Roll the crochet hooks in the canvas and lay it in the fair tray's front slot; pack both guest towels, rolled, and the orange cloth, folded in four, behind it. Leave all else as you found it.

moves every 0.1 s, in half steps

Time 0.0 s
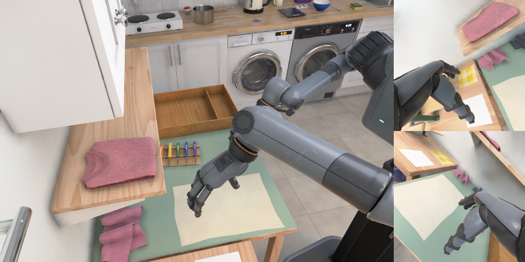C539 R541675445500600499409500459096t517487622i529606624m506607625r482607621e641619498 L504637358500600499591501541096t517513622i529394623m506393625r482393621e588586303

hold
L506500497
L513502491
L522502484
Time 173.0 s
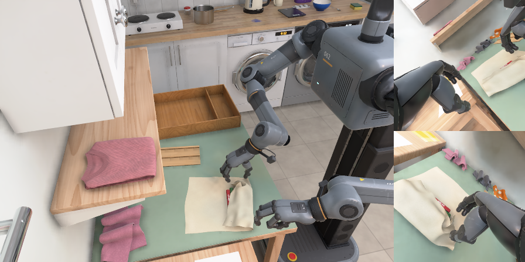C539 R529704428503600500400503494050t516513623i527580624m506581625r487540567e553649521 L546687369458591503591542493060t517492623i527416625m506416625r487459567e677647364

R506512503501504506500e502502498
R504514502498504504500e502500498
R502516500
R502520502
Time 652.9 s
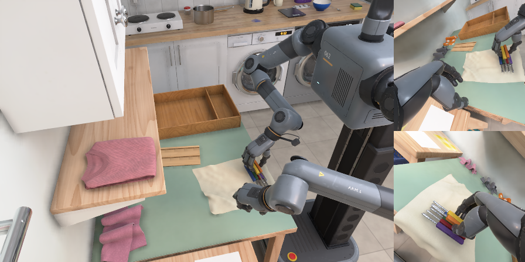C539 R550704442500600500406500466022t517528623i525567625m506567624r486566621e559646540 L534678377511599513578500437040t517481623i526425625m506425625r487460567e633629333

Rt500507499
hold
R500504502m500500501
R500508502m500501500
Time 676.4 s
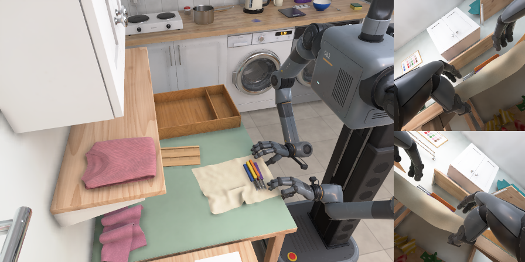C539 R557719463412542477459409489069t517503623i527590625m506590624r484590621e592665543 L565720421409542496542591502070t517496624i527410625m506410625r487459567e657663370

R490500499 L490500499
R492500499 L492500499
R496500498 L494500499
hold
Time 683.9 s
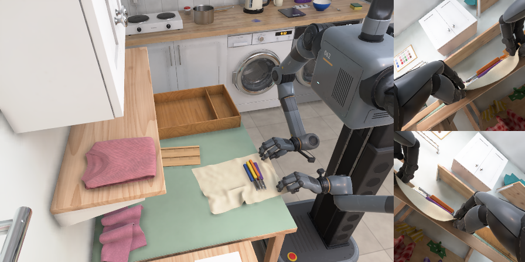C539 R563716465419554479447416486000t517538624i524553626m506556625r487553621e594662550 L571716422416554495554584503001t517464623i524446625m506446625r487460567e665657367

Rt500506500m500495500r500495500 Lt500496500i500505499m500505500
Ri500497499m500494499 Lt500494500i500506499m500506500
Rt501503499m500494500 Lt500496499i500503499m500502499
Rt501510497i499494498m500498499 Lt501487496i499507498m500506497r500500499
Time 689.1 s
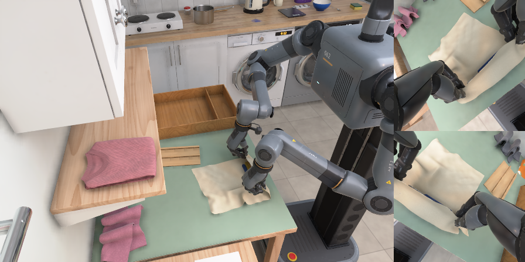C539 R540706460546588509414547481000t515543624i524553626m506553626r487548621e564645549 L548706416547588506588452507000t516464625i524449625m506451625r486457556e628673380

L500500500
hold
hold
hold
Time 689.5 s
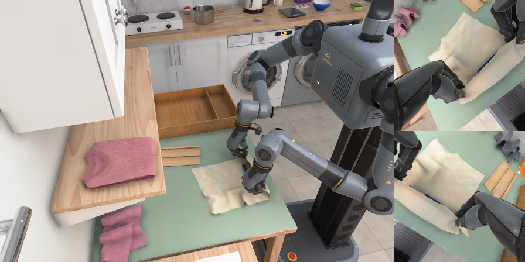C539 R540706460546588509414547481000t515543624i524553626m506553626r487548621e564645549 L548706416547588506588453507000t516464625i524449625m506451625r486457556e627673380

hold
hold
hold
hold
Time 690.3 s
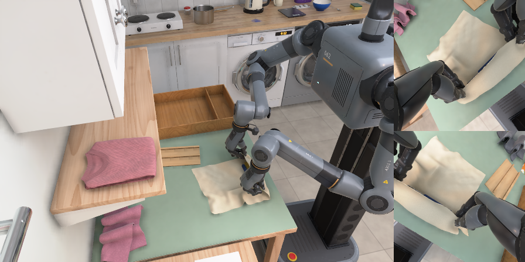C539 R538706460550586509416551481000t515544624i524553626m506553626r487548621e563645548 L547707416551586506586449507000t516464625i524449625m506451625r486457556e625673381

R486508497501500490500 L486506497501500490500
R488506497503500490500 L488506497501500490500
R490504497501500492500 L490504499501500492500
R492502499501500494500 L492504499
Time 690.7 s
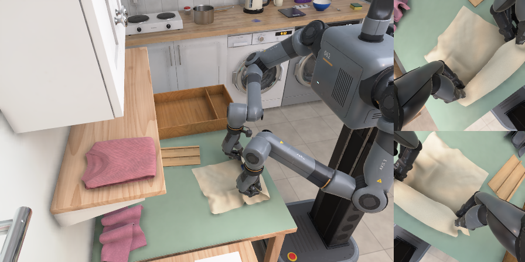C539 R536708459556582510420557482000t515544624i524553626m506553626r487548621e561645545 L544708416556582507582443507000t516464625i524449625m506451625r486457556e620673382

L496502498500500498500
hold
hold
R500500500
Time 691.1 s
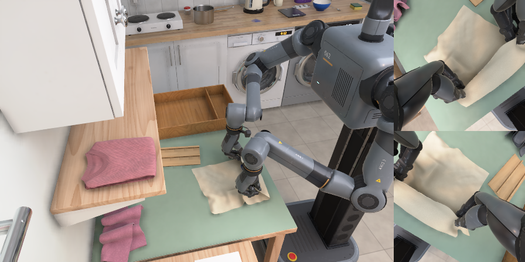C539 R536708459557582511420558482000t515544624i524553626m506553626r487548621e560645544 L544708416557582507582443507000t516464625i524449625m506451625r486457556e619673382

hold
R498500500498500502500 L500500500498500502500
R498500500498500504500t504519492i499486494m500493496 L500498500498500504500t503477491i499512495m500508495r500500501
R498500500500500504500t503509496i499493497m500497497r500504500 L500498498500500504500t501486495i500504498m500502497r500501505
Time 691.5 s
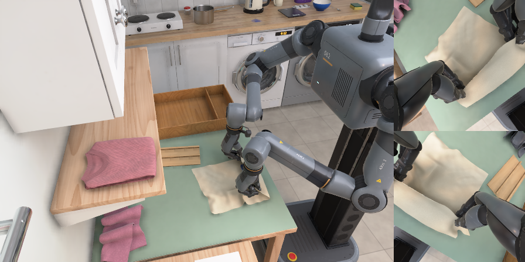C539 R535708459555583510419556482000t515544624i524553626m506553626r487548621e561645545 L544708416555583506583444507000t516464625i524449625m506451625r486457557e619673382

R498500500499500506500t502499499i500499498m500500498r499506500 L500500498501500506500t501495498i500495500m500495499r500502508
R496500500499500508500t502491500i501506499m500505499r499508500 L498500498499500508500t500502499i501490501m500491500r500500507
R496500500499500508500t502494500i500503499m500502499 L498498500499500508500t500501500i500496499r500501505
R496498498497498510500t502490500i501508500m500506500r499508500 L498498500499500510500t500506500i501494498m500492500r500501503
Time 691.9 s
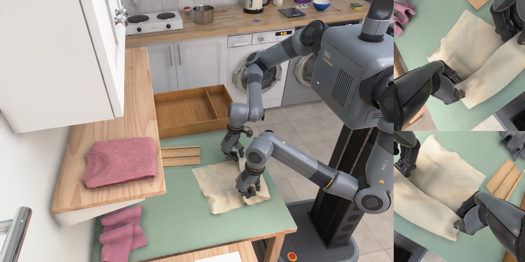C539 R534708459550586510416551481004t517537623i524557624m506557624r487556621e561645545 L543708415550586506586449508005t517464624i524442625m506442624r487459565e621673381

R494500499497498510500t500495500i500504500m500504500r500505500 L498500500499500510500i500497499m500496500r500501502
R494502501497500510500t500494500i501506500m500506500r499507500 L496500500499500510500t500506500i500495500m500495500
R492502501497500512500m500504500 L494498499499500512500i500496501
R492500503497500514500t500496500i500504500m500505500r500505500 L496498498499500514500t500504500i500496500m500496500
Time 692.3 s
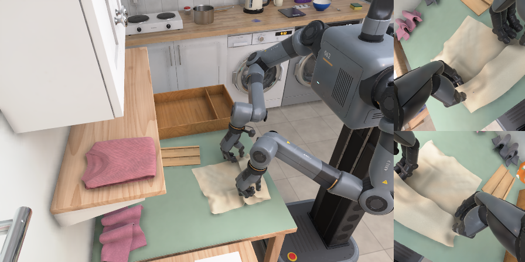C539 R532708459542590508412543479017t517530623i525563624m506563624r486564621e563645547 L542708415543590505590457508017t517470624i525436625m506436624r487460566e624673380

R494500503496500517500t500496500i500504500m500504500r500504500 L498500496498500516500t500504500i500496500m500496500
R495502507496500519500 L496502496498500518500
R495502511496500519500t500496500i500503500m500503500r500503500 L495502494498500520500t500504500i500497500m500497500e526494483
R493502511496500519500i500502500 L495502492498500520500
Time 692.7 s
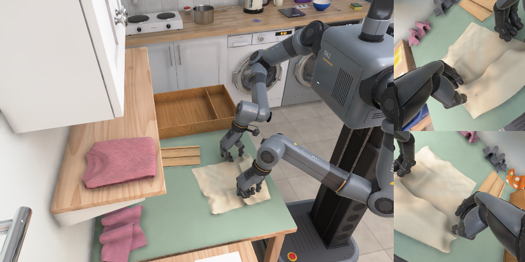C539 R531708461529596505407530478025t517526623i525567624m506568624r486568621e566645550 L540708414529596504595471508025t517474623i525432624m506432624r487460566e629672377

R491504511496500521500t500497500i500503500m500503500r500503500 L493504491498500520500t500503500i500497500m500497500
R491504509496500521500 L491504493498500520500t500502500
R488504505495500515500 L489504493499500514500
R484506504 L487504493
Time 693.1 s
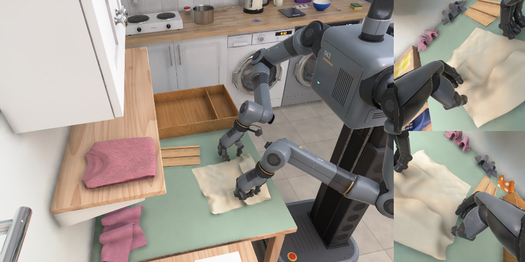C539 R528709462517599502404517478029t517524623i526570624m506570624r485570621e569646553 L538709412518598503598482508030t517476623i526430625m506430624r487460566e634671375

R480506502e492494499 L483506492500500502500
R478506500e487494495 L481506492
R476504499 L481506492
R478502498 L481504494
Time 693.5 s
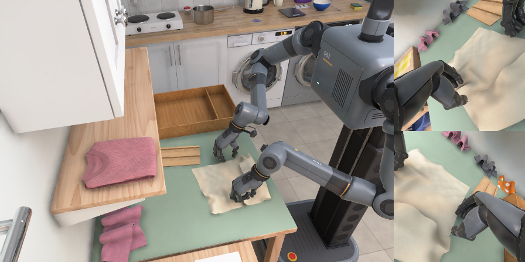C539 R523711462517598502404517478029t517524623i526570624m506570624r485570621e567645553 L534710411517598503598483508030t517476623i526430625m506430624r487460566e632671375

R482500498498500502500t500499500i500501500m500501500 L481500496500500502500t500501500i500499500m500499500
R483496494498498504500 L481494496500498504500
R485488490497496508500t500498500i500502500m500502500r500502500 L483488496501498508500t500502500i500499500m500499500
R486478485497496510500 L484480498499498510500i500499500m500499500
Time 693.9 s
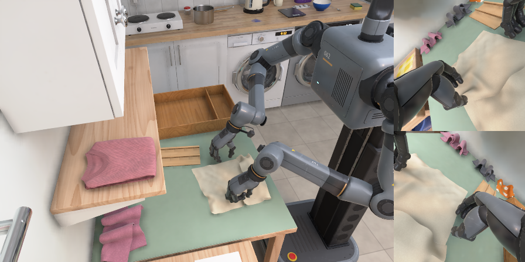C539 R519709461513599501404513476032t517523623i526571624m506571624r485571621e566645552 L529709410513599503599487509032t517477623i526429625m506429624r487460566e630671375

R490472485497498508500t500498500 L486474497499498510500t500502500i500499500m500499500
R492470483497498506500 L486472499501500508500i500499500m500499500
R492472485497498506500i500501500m500501500r500501500 L488474499501500506500i500499500m500499500
R494474484499498506500 L490476499501498506500
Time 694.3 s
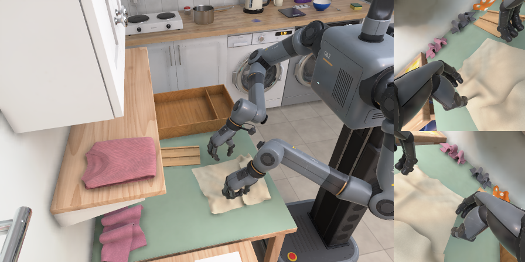C539 R517703457508600499404507474035t517521623i526573624m506573624r485573621e565644551 L526703409507600503599492510035t517479623i526428625m506428624r487460566e629671375

R497480486498498504500 L492478499
R499484490498498502500 L494484501500500504500
R499490494498498502500 L496490500
hold
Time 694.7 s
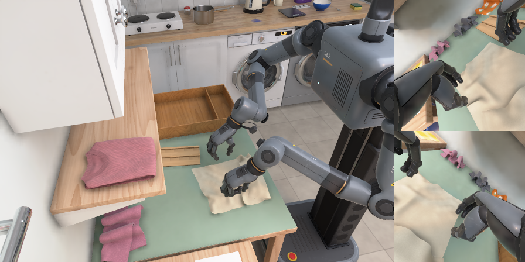C539 R516700455506600498404505472035t517521623i526573624m506573624r485573621e564644550 L525700409505600504599495510035t517479623i526427625m506427624r487460566e628671375

hold
hold
R492502497 L496502498
R483502494 L490504497498498500500
R475504489500500502500e484496486 L481506494498496502500
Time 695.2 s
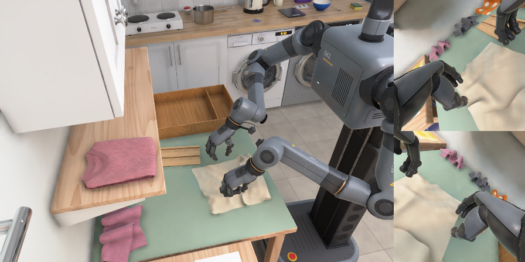C539 R515700454505600498404505472035t517521623i526573624m506573624r485573621e564644549 L524700409505600503599495511035t517479623i526427625m506427624r487460566e627671375

R467508487 L477508492
R458510484502498502500 L473510491498496502500
R454510481502498504500 L469510489498494502500
R452512479500498504500 L467514487498494504500
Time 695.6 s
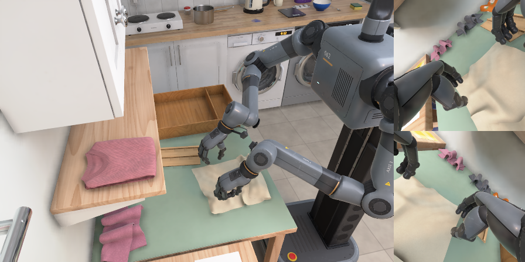C539 R506702451504600499404503472035t517521623i526573624m506573624r485573621e559644544 L518702407503600502599496514035t517479623i526427625m506427624r487460566e623671376

R452514481500498504500 L465516488496494504500
R456516482500498504500 L471518489496492504500
R467516487501498506500 L477516492498492504500
R479516492 L485516493498494504500
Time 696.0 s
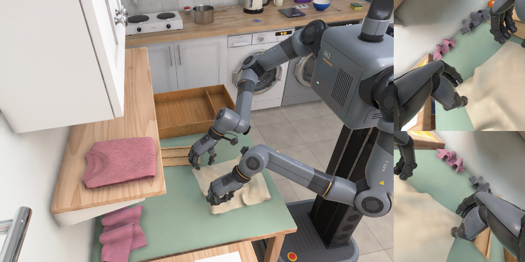C539 R496706447501600500405501470035t517521623i526573624m506573624r485573621e556645537 L511706405500600501598500520035t517479623i526427625m506427624r487460566e619671378

R489516493 L492516497498494502500
R494518497500500502500 L496518498498496502500
R496518498 L498518498
R498518498 L500518500
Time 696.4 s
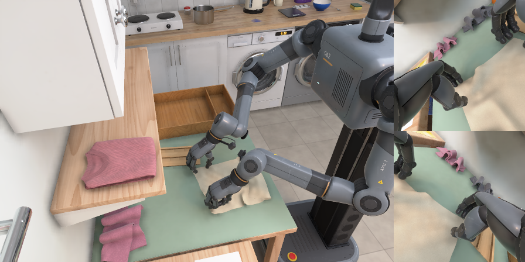C539 R494710446499600500405500470035t517521623i526573624m506573624r485573621e556647535 L510710404499600500597501522035t517479623i526427625m506427624r487460566e619672379

R498516500e500500498 L500516500
R500512500 L500512500
R500510500 L500510500
R500508500 L500508500
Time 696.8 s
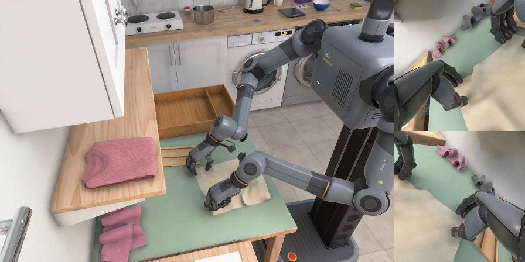C539 R494713446499600500405500470035t517521623i526573624m506573624r485573621e556647534 L510713404499600500598501522035t517479623i526427625m506427624r487460566e619672379

R500504500 L500506500
R500502500
hold
hold
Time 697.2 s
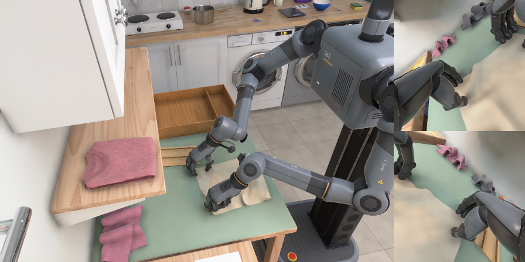C539 R494713446499600500405499470035t517521623i526573624m506573624r485573621e557647534 L510714404499600500598501522035t517479623i526427625m506427624r487460566e619672379

hold
R500500500 L500502500
R500504500 L500504500
R500506500 L502506500
R500506500
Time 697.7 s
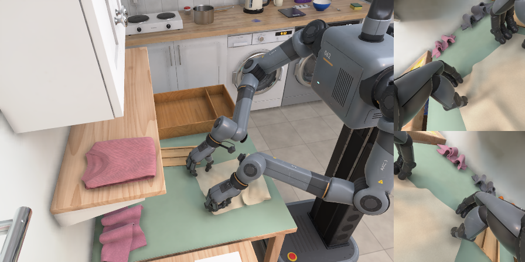C539 R494714446499600500405499470035t517521623i526573624m506573624r485573621e557648534 L510714404498600500598502522034t516478623i526427625m506427624r487460566e619672379

R500508500 L500508500
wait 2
L500508498t501501500
hold
Rt501499500
Rt501499501 Lt501501501
hold
Rt501499501 L500510500m500499501
hold
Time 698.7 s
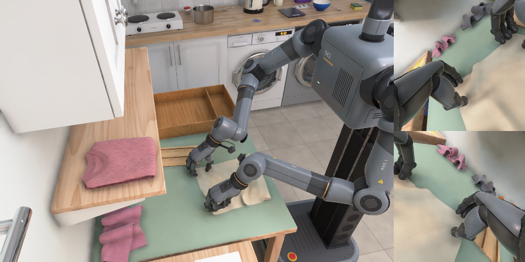C539 R494714446499600500405499470035t516521624i526573624m506573624r485573621e557648533 L509714404498600500598502522035t516479624i526428625m506427625r487460566e619672379

hold
R500510500t501498500 Lt501502501
L500510500500500496500m500500499
R500510500500500498500t502498500 L500510500501500494500
Lt501502500
hold
